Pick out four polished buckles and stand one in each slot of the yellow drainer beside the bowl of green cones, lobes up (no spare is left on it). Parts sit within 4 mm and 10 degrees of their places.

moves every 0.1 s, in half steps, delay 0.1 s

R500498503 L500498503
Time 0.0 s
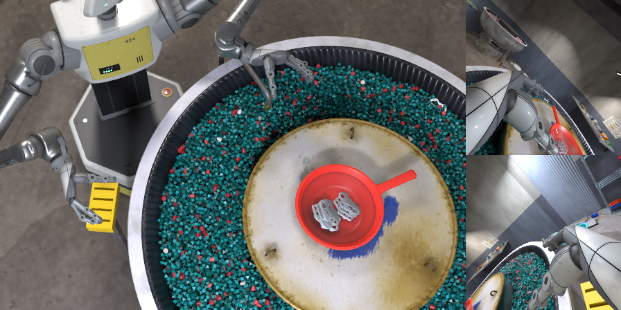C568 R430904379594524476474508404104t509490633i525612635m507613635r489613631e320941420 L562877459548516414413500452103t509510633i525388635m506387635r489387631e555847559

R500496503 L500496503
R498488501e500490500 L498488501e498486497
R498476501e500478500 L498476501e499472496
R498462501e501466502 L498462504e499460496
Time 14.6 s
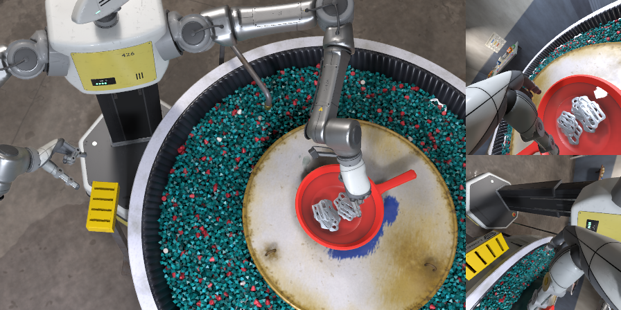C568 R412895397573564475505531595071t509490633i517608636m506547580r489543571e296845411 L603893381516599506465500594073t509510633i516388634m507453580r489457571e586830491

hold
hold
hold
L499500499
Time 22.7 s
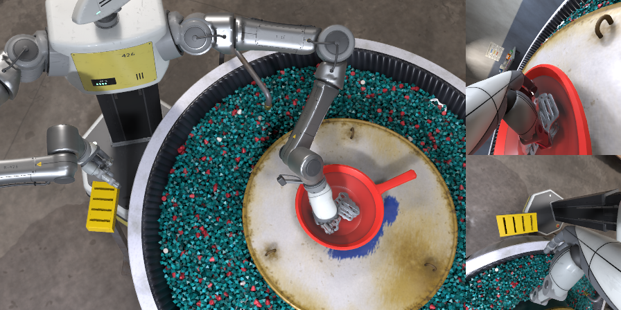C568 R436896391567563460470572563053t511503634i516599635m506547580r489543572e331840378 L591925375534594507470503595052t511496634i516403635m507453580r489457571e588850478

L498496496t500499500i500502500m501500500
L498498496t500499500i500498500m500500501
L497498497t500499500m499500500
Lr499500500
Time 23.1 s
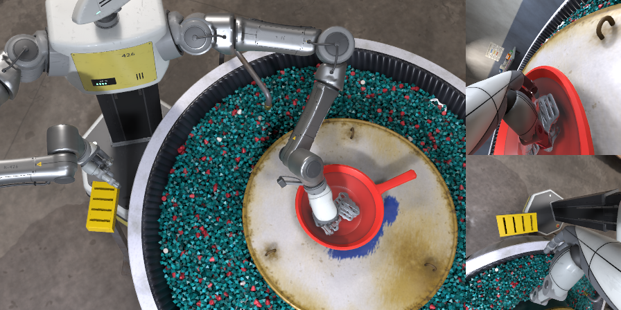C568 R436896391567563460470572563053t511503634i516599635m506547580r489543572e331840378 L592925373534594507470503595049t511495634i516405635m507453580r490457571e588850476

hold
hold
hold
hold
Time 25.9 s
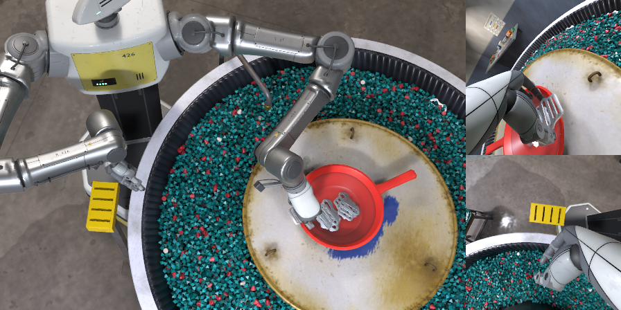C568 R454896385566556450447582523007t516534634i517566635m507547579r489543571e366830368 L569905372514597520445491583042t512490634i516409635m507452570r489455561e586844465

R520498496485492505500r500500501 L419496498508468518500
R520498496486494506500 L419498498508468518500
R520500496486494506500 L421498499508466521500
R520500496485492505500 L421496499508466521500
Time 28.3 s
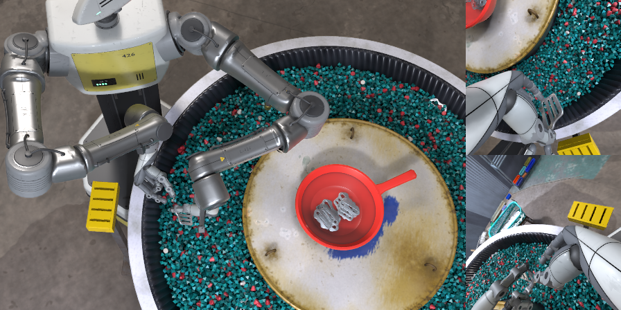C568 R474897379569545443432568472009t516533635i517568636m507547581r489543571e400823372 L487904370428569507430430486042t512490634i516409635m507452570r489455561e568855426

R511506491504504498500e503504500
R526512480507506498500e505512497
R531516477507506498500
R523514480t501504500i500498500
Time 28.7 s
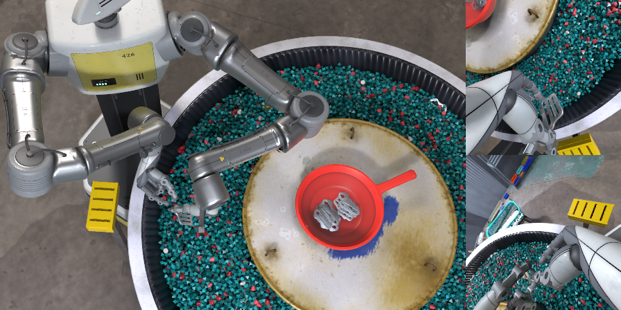C568 R477898377567546442432569476009t516533635i517568636m507547581r489543571e401824372 L487904370428569507430430486042t512490634i516409635m507452570r489455561e568855426

R516510485t501507500i500494500 L496498502
R511508491500500500500t501507500
R505504497t501506500i500494500
R501502499t501506500i501494500
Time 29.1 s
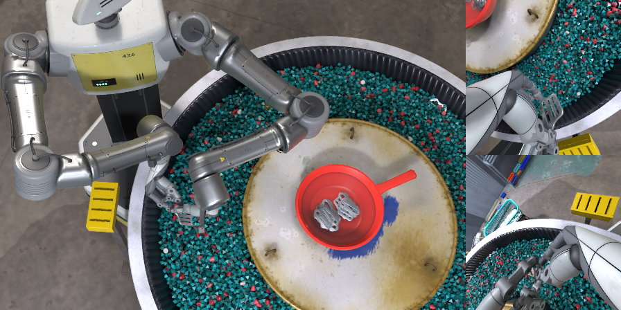C568 R482901373567547442432570478001t517539635i517563636m507547581r489543571e403827372 L487904370428569507430430486042t512490634i516409635m507452570r489455561e568855426

Rt501505500i501494500
Rt500502499
R499498501t501509496i502491496m500500498r500500499
Rt502517493i503483492m500500496r500500497
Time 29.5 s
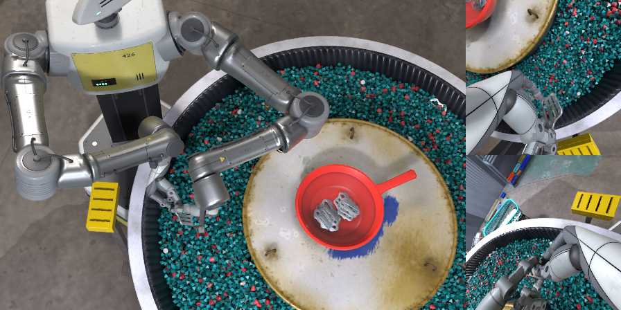C568 R482902373567547442432570478000t517542635i518559637m507547580r489543571e403827372 L487904370428569507430430486042t512489634i516409635m507452570r489455561e568855426

Rt503522491i504479490
Rt502520492m500500497r500500497 Lt500495500i500506500
R496498502t502521492m500500497r500500497 Lt500498500i500502500
R495500503t502520492m500500497r500500497 L496500502t500501500i500499500
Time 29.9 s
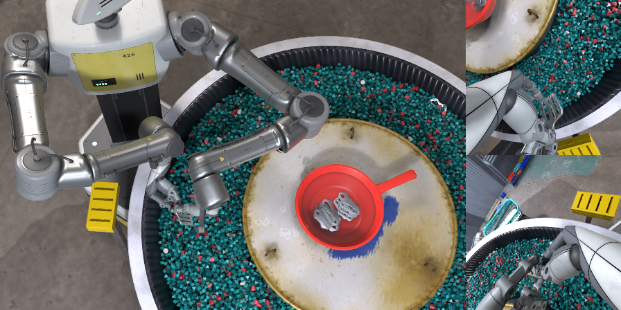C568 R482902373567547442432570478000t517544634i518558635m507547577r489544568e403827372 L487904370428569507430430486042t512490634i516409635m507452570r489455561e568855426

Rt502520492m500500497r500500497
Rt502520492m500500497r500501497 Li500499500
Rt502520492m500500497r500501497 Lt500501500i500499500
R496498502t502520492m500500497r500501497 L499496504i500498500
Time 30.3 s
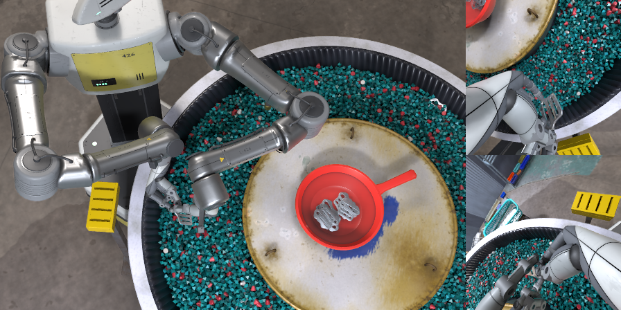C568 R482902373567547442432570478000t517544634i518558635m507548573r489544564e403827372 L487904370428569507430430486045t512491634i516408635m507452570r489455561e567855425

R483508501504502498500t502520492m500500497 L510484506t499505500i500494500m500500501r500500501
R466518502508504497500t502520492m500500497r500501498 L523474510t499508500i500492500m500501505r500501505
R454518513518508492500t502520492m500501498 L540470512496504496500m500500506r500501506
R449512521525514487500t502520492r500502499 L557474514493508493500t499503500m500500507r500501506
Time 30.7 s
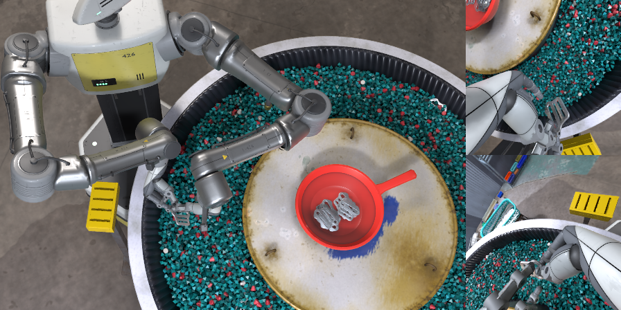C568 R479904373566548443432571481000t517544634i518558635m507548569r489545561e400829370 L490901371428569507430430486052t511496634i516402636m507452571r489455563e569853428

R446508527532516485500t502520492m500501499 L573484514487514491500m500500505r500501505
R445508529532516485500t502520492 L583494512484518488500m500501504
R445508529533516487500t502520492 L584500511482520487500
R445508529535518485500t502520492 L584502511481520486500r500500501
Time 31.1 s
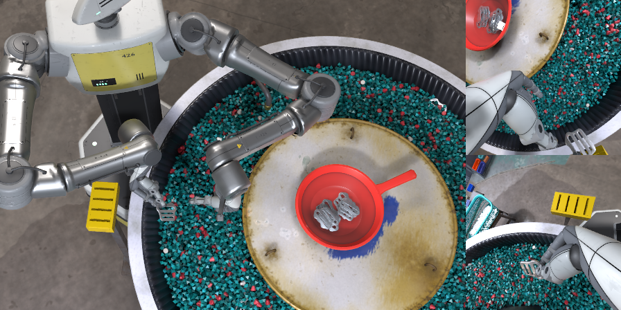C568 R467907379565554446440580507000t517544634i518558635m507549568r489547560e381835367 L507898373434575507425434501056t510499634i516399635m507453579r489457570e578849441

R444508527533518484500t502520492 L584502511481520486500
R444508527533516484500t502520492e407528503 L584502511481518486500
R444510527533516484500t502520492 L584502511481518486500
R444510527535516485500t502520492 L586502512481520486500
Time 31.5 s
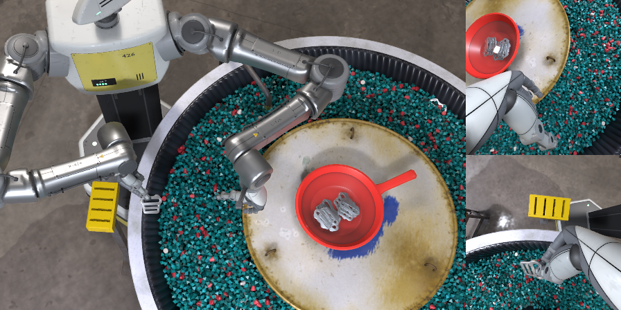C568 R456909384565559452452581533000t517544634i518558635m507549568r489547560e363841367 L526900375443582505420443520056t510499634i516399635m507453580r489457571e584847456

R446510527535516485500t502520492 L584502513481520486500
R446508527533516484500t502520492 L586502512479518487500
R444510527532516485500t502520492 L586502512479518487500
R444510527532516485500t502520492 L584504513481518486500
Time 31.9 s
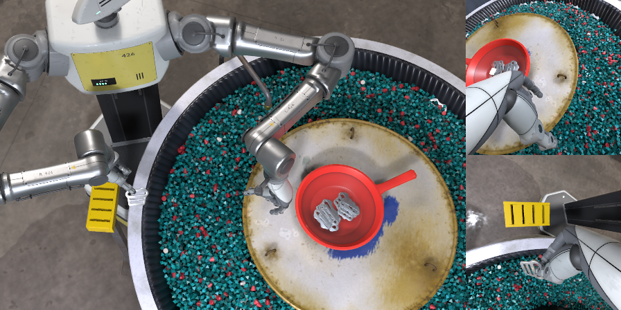C568 R446911389566562458464575555000t517544634i518558635m507549568r489547560e347847370 L543900377450587501420453537056t510499634i516399635m507453580r489456571e586844468

R444510527533516484500t502520492 L584504513481518486500
R444510527533518484500t502520492 L584506513482518487500
R444510527533518484500t502520492 L583506512482518487500
R445510526533516484500t502520492 L584508513482518487500
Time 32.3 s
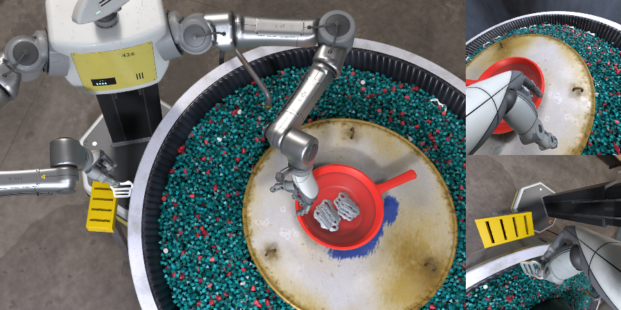C568 R434913395568564464480563575000t517544634i518558635m507549568r489547560e327853380 L561902379458591496422467554056t510499634i516399635m507453580r489456571e588840482

R445510526532516485500t502520492 L584510513481518488500
R445512526532516485500t502520492 L586510512481518488500
R448516526529514486500t502520492 L586512515482516487500
R456522522526512486500t502520492 L584512513482516487500
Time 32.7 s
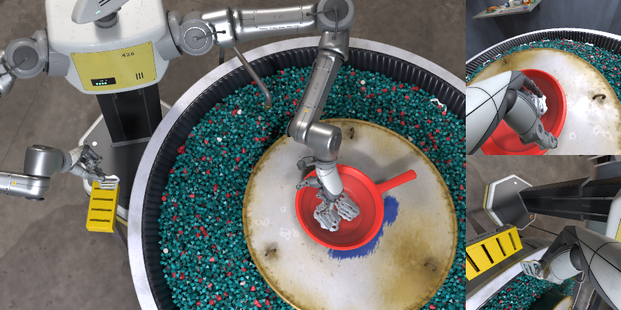C568 R423916401571564471496545589000t517544634i518558635m507549568r489547560e308858395 L580904381465593489429481568056t510499634i516399635m507453580r489456571e587835492

R470538516518508492500t502520492 L577512512482516490500
R485552508510504495500t502520492 L567510512484514491500
R496554504504502498500t502520492e501528501 L551508508488510492500
R499546501t502520492 L536504505493506493500
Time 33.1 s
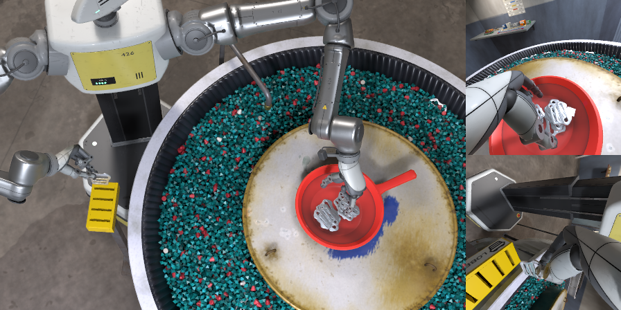C568 R417925404574563476505531595000t517544634i518558635m507549568r489547560e300864405 L598907383471594481437496578056t510499634i516399635m507453580r489456571e586832498

R497526500t502520492 L517500505
R497510503t502520492 L504498504499500499500
Rt502520492
R497498503t502520492
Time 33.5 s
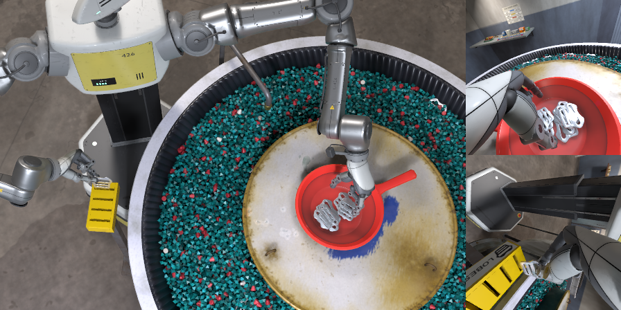C568 R417930404573563476505531595000t517544634i518558635m507549568r489547560e301866405 L602908383473594480439500579056t510499634i516399635m507453580r489456571e585832498

R499500501t502520492 L496500499t500501500i500499500
R499508501504500496500t502520492 L479514484
R501518501509502492500t502520492 L464530468e511536470
R500518500t502520492 L452542457500502500500e512544460
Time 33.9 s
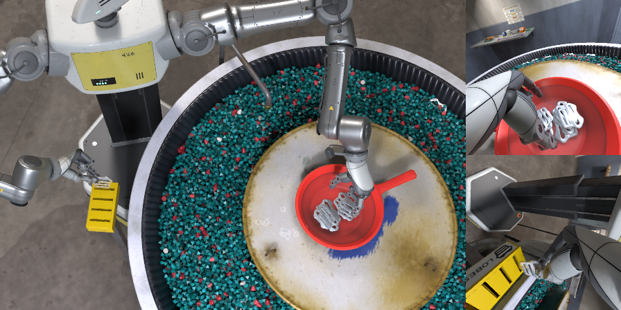C568 R417931405574563476505530595000t517544634i518558635m507549568r489547560e301867405 L601909382473594479439500579057t510500634i516399635m507453580r489456571e586834497

R499516501504500498500t502520492 L452544455e512552457
R497512503t502520492 L461544465
R497510503t502520492 L475540480
R499506499510500498500t502520492 L485536492497502500500
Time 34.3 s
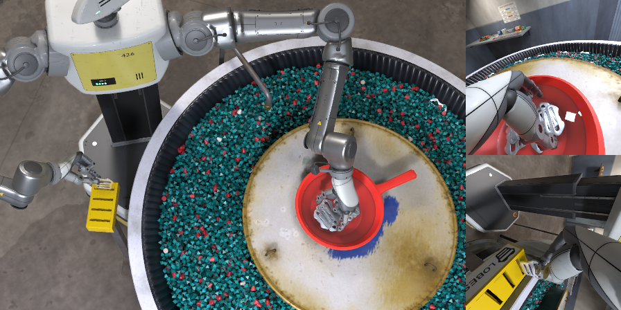C568 R417934404575562479506526596000t517544634i518558635m507549568r489547560e301870406 L592919373473594480439499579057t510500634i516398635m507453580r489456571e588843489

R498504493523500499500t502520492 L491532498i500502500
R498504487530500500500t502520492 L496522499t501497500i500505500
R498508482531500498500t502520492 L500510497
R499510483530500497500t502520492 L501500496t501497500
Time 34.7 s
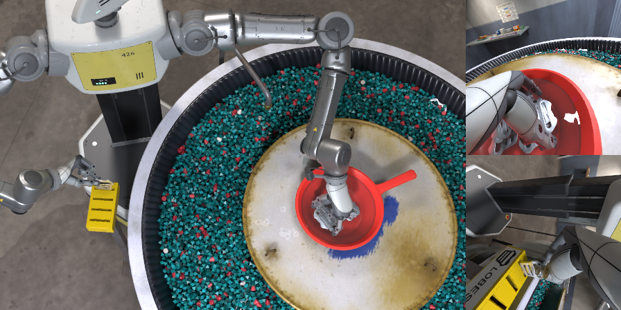C568 R417936403576565489506510599000t517544634i518558635m507549568r489547560e303875405 L590926372472594479440500580054t511498634i516402635m507453580r489456571e589849487

R498510487524500497500t502520492 L501496499t500499500
R498508493514500499500t502520492 L501496499t500496500i500505500m500500499r500500499
R497508497t502520492 L503498497t500493500i501507500m500500497r500500497
Rt502520492 Lt500493500i500507500m500500496
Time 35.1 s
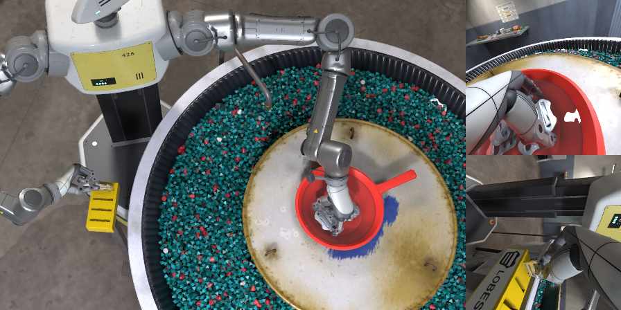C568 R417938401576564499506495600000t517544634i518558635m507549568r489547560e304879404 L590926371472594479440500580050t511496634i516405635m507453580r489456571e589849487

R499502501t502520492 Lt500501500i500496500m500500502r500500502
Rt502520492 Li500494500
Rt502520492 Li500494500
Rt501515494i503484493 Li500494500
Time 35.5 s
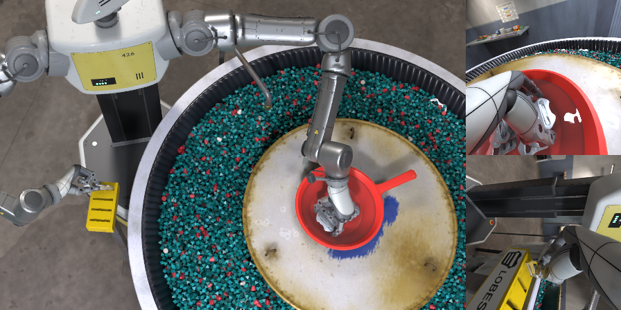C568 R417939401576565499506495600000t517544634i518558635m507549568r489547560e304880404 L591926370472594479440500580047t511494634i516406636m507453580r489457571e589850486

R499500501t500505498i501495498 L499498501501496499500
Rt500499500i500501500 L501498501501494499500i500499500
R499502501 L500500500501492501500t500497500i500504500
Rt500499500 L500500500500494500500t501493500i500508500
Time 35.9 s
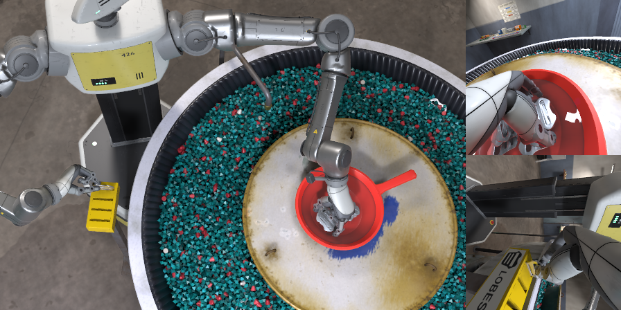C568 R417939401576565499506495600000t517543634i518559636m507549568r489547560e305880404 L591926371474594479438500579049t511494634i516404636m507453581r489456572e589850486

Ri500501500 L499498501500496500500t500499500i500499500
R499498501t500497500i500503500 Lt500495500i500504500m500500498r500500498
Rt499493500i499507500m500499503r500499503 Lt500493500i500506500m500500496r500500497
R496496502t499491500i499508500m500499504r500497506 Lt500493500r500500497
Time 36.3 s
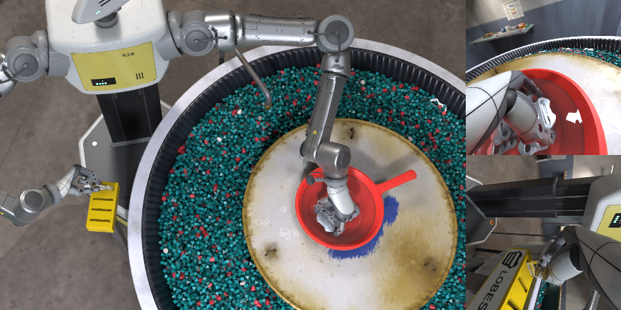C568 R417939400576565499506495600000t517540634i518562636m507549568r489547560e305880404 L591926370474594479436499577044t512491634i516408636m507453579r489456571e589850486

R482478502m500498508r500497507 Lt500494500m500500496r500500497
R466456502m500499504r500498507 L499494501t500494500i501506500m500500497r500500497
R460428502t500499500m500498505 L497480503t500494500m500500497r500500497
R467412501500502500500m500499504r500500503 L499462504t500494500m500500497r500499497
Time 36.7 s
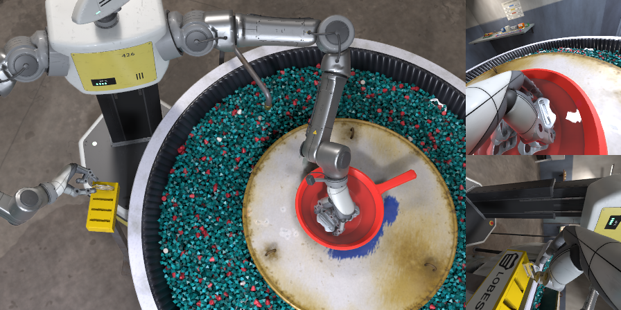C568 R414935400576565499506495600009t516533634i517569636m507547575r489544568e302876406 L591926370474594479436499577043t512490634i516408636m507453575r489456567e589850486

R498414490506506500500r500500502 L500444506500504500500
R534428477511510497500 L502434507500506500500t500494500m500500497r500499497
R570450463518516495500m500501502 L496428504497506503500
R591464455521520495500 L480432501496504507500
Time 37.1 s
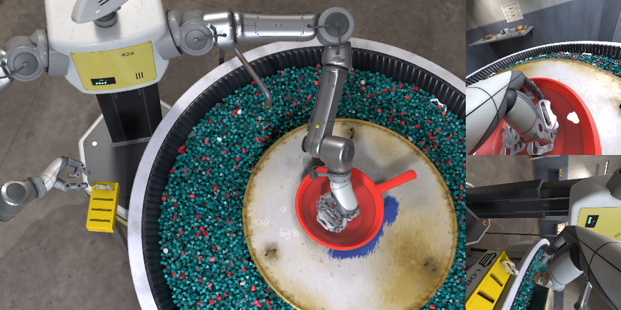C568 R413918398576565498510491599009t516532634i517569636m507546578r489543571e299867407 L592916371473594479437500578043t512490634i517409636m507453572r489455564e588844488

R599470455522522496500e560536438 L450450496492498515500t500494500m500499499r500499499
R599472455521522495500e567532439 L426470487487494521500
R599472454522522493500e568532445 L410488484484492524500
R599472454522522493500 L405494483485490526500
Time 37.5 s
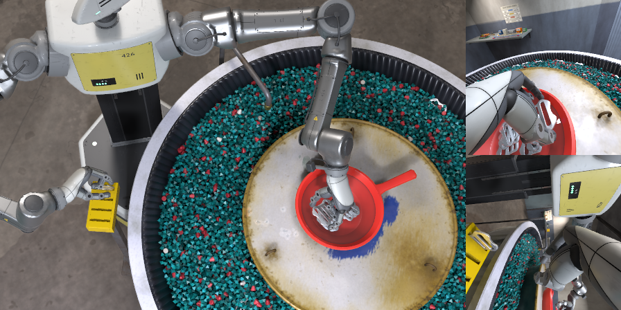C568 R433911388577563497524475594009t516532634i517569636m507547580r489543571e312874394 L582905369465590473437498578043t512490634i517409636m507452570r489454562e587839491

R598474453521522495500 L403498483483490528500
R599474454521522495500 L404498482483490528500
R599472454521524495500 L403498483483490528500e505556483
R599472454521524495500 L403498483485490526500e503562476
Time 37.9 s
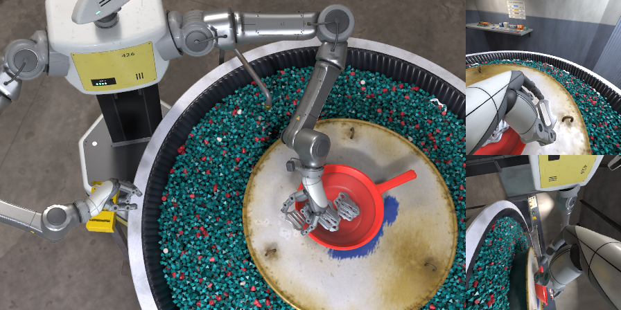C568 R457905377579561495537458582009t516532634i517569636m507547580r489543571e331880382 L560904364450576459431494572043t512490634i517408636m507452570r489454562e589849489

R598472453521524495500 L401498482485490526500
R598472453521522495500 L403496480483490528500
R598474456521522495500 L403498480483490528500
R598472456521524495500 L404498482483490525500
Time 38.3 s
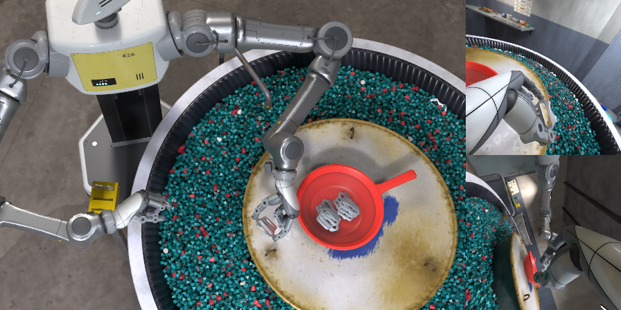C568 R475900368580560493547446570009t516532634i517569636m507547580r489543571e343883377 L542903360441563448428489569043t512490634i517408636m507452570r489454562e589861485

R592474456520524496500 L407496484484492524500e476610460
R584476460518522495500 L417498485486492522500e469602459
R568480469514516496500 L433498488490494518500e471580463
R548486479510512498500 L451498492492496512500e476560473
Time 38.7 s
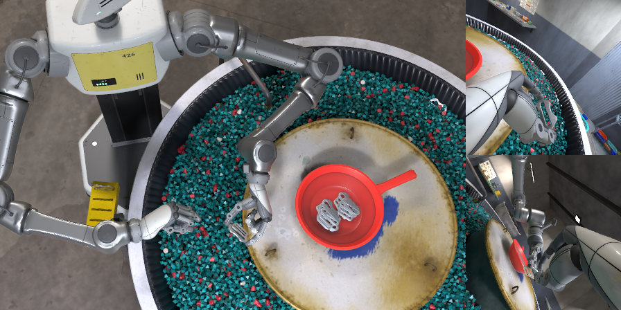C568 R497894358580559490555434551009t516532634i517569636m507547580r489543571e363885372 L521902355436544437426483565043t512490634i517409636m507452570r489454562e583887475

R523492489504508498500 L473498497495498506500e486530485
R506496500 Le494510492
hold
hold
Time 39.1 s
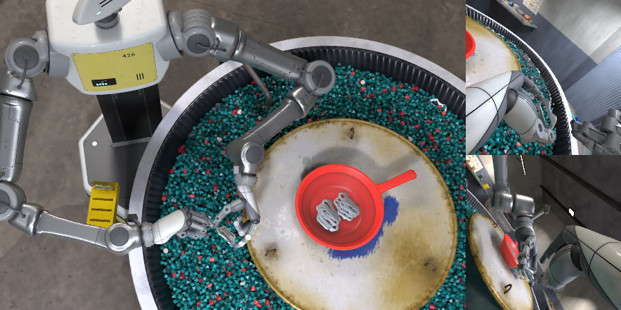C568 R502893355580559489557432547009t516532634i517569636m507547580r489543571e366885371 L517902354435540435425482564043t512490634i517408636m507452570r489454562e581891474

hold
hold
L499498501
L499498501
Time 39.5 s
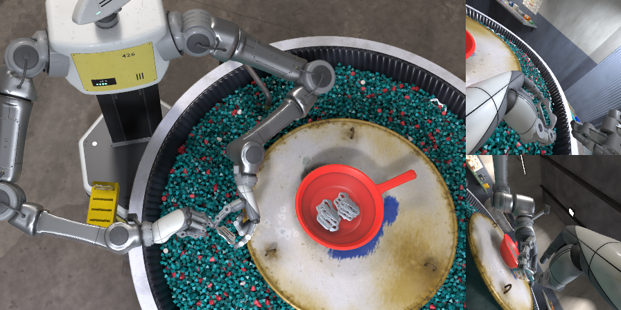C568 R502893355580559488557432547009t516532634i517569636m507547580r489543571e366885372 L517902354435540435425482564043t512490634i517408636m507452570r489454562e581891474

hold
hold
hold
hold
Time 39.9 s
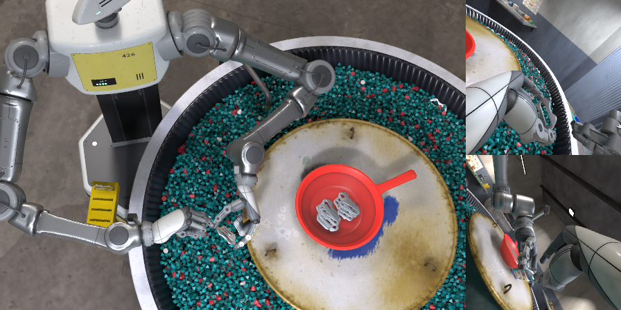C568 R502893355580559488557432547009t516532634i517569636m507547580r489543571e366885372 L517902354435540435425482564043t512490634i517408636m507452570r489454562e581891474

hold
R515510498500498503500
R532520494502494504500
R538524494502494504500
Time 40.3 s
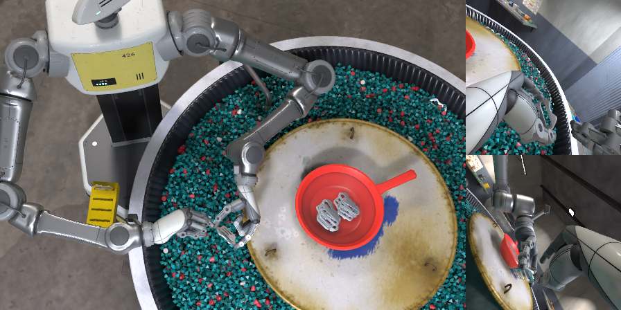C568 R503894355580559489557433547009t516532634i517569636m507547580r489543571e368885371 L517902354435540435425482564043t512490634i517408636m507452570r489454562e581891474

R531522495502498504500t500501500i500497500
R520516499t501504500i501494500
R511510502
R506506500t501504500i501494500
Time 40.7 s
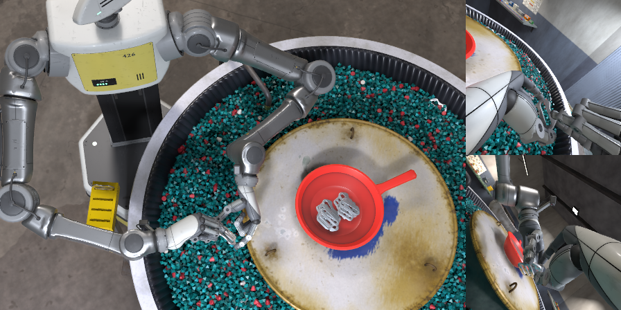C568 R510899354578562492557433548007t516533634i517567636m507547580r489543571e376885371 L517903354435540435425482564043t512490634i517408636m507452570r489454562e581891474

R504502501t501504500i500494500
Ri500494500
Rt500504500i500494499
R496498502t501504500
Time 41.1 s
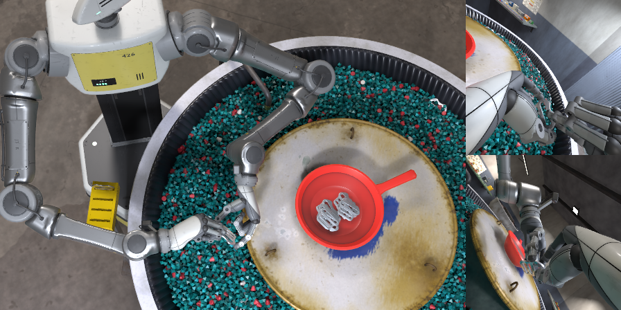C568 R512900354578562492558434548000t517539634i517559636m507547580r489543571e377886371 L517902354435540435425482564043t512490634i517408636m507452570r489454562e581891474

Ri500499499
Rt500503499i501494498
Rt501510496i503485495m500500497r500500497 Lt500496500i500504500
R497500503t501518493i504478491 L496498502t500499500i500501500
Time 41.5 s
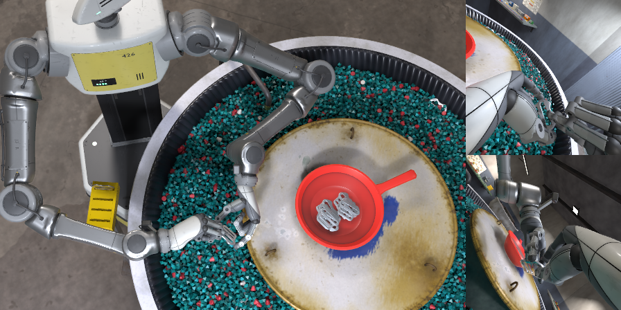C568 R512900354578562492558434548000t517541634i518559636m507547580r489543571e377886371 L517902354435540435425482564043t512490634i517409636m507452570r489454562e581891474

R495500503t502519492i504478490m500500496r500500497 Lt500501500i500499500
Rt502519492i504478490m500500497r500500497 L497498503
Rt502520492m500500497r500500497 L497498503i500499500
Rt502519493i504479491m500500497r500500497 Lt500501500i500498500
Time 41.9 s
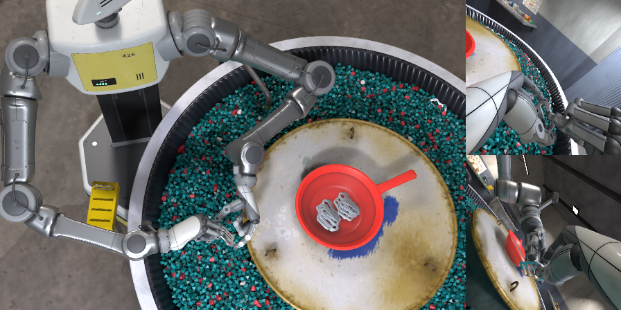C568 R511900354578562491558434548000t517542634i518556635m507547576r489543568e377886371 L517903354435540435425482564045t512492634i516408636m507452570r489454562e581891474

R495500503t502519493m500500497r500501497 L499496504
R480508501497498500500t502519493m500500497r500501497 L511484512t499505500i500494500m500500501r500500501
R460518500492494500500t502520492m500500497r500501497 L525470523501500499500t499508500i500492500m500501505r500502505
R434518517483488504500t502520492m500500497r500501497 L540470527507502493500i500493500m500500507r500501506
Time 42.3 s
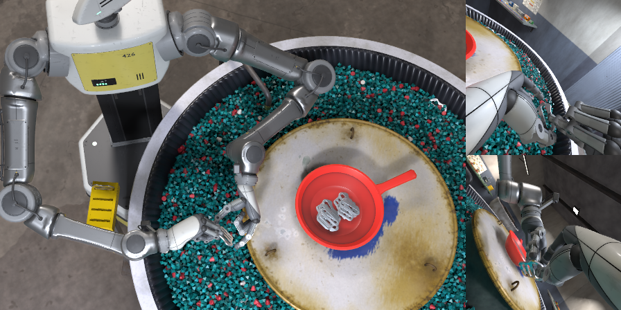C568 R509902353578562491557434549000t517541634i518555636m507547571r489544563e374887372 L519901355435540435425482564050t511495634i516403636m507452570r489454563e583887477

R416514535473484506500t502520492m500501497 L550478525513502485500i500496500m500500507r500501506
R405512547469480507500t502520492r500501499 L556488521520504478500m500500505r500501504
R401514548469478507500t502520492m500501499r500501499 L562498518522504472500m500500503r500501503
R401514548469478507500t502520492m500501499 L565502515524504470500m500500502
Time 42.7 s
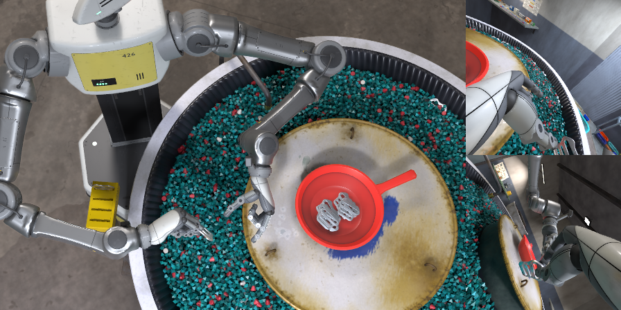C568 R492905360577563488553448567000t517541634i518556636m507548568r489546561e357883372 L530898360439554442425484564058t510500634i516398636m507453579r489456570e588868482

R401514548468478509500t502520492 L563504513525504472500
R401514548468476509500t502520492 L562504515525504472500e504430498
R401514548468476509500t502520492e459474509 L562504515524504470500e500442494
R402514550469478510500t502520492e426464523 L562504515524504470500
